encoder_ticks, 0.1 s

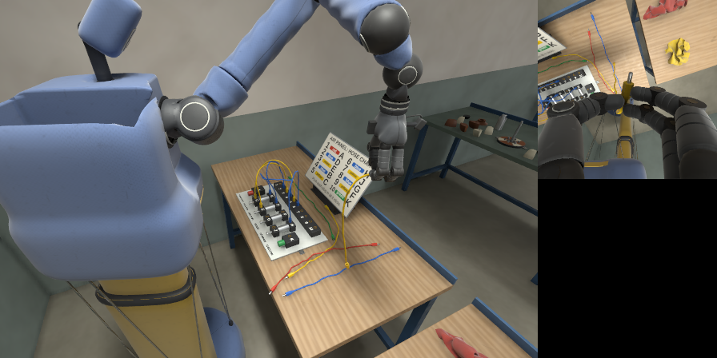R joints -34 140 -139 123 70 34 -96, -138 -740 1441, -1 -1 -100, -100 4 1, 2, tips 0 -16 160, 15 13 160, -15 3 161. Torso joints 923. Base. Camera -725 -434 1847, 82 -2 -57, -4 -100 -2
1660,3640,466,3450,2840,2435,960,2,0,-16,160,15,13,160,-15,3,161,923,0,0,2048

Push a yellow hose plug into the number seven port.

1660,3640,465,3450,2840,2435,960,0,0,-11,156,15,10,158,-15,-1,158,923,-1,-13,2047
